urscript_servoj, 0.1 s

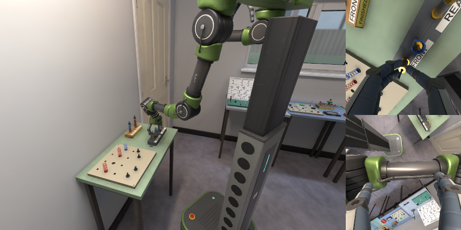R joints 3 81 130 2 110 -1, 249 -232 1642, 0 0 -100, 100 0 0, 126, tips 0 -75 146, 12 74 147, -12 74 147. L joints 8 9 76 23 -103 52, 495 253 905, 10 16 -98, -51 -84 -19, 6, tips 0 13 146, 12 -10 148, -12 -11 147. Torso joints 833. Base. Camera -365 775 1537, 70 -57 -43, -63 -78 2
servoj([0.0464, 1.4077, 2.2635, 0.0315, 1.9147, -0.0249]) # right
rq_move(0) # right
set_thumb([0.000, -0.075, 0.146]) # right
set_index([0.012, 0.074, 0.147]) # right
set_middle([-0.012, 0.074, 0.147]) # right
servoj([0.1315, 0.1505, 1.3219, 0.3999, -1.7908, 0.9122]) # left
rq_move(242) # left
set_thumb([0.000, 0.013, 0.146]) # left
set_index([0.012, -0.010, 0.148]) # left
set_middle([-0.012, -0.011, 0.147]) # left
set_torso([0.833])
set_base([0.000, 0.000, 0.0000])

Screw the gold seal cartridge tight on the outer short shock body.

servoj([0.1067, 0.1687, 1.2973, 0.1815, -1.9338, 0.3778]) # left
rq_move(255) # left
set_thumb([0.000, 0.007, 0.143]) # left
set_index([0.012, -0.006, 0.145]) # left
set_middle([-0.012, -0.008, 0.145]) # left
set_base([0.000, 0.000, -0.0002])
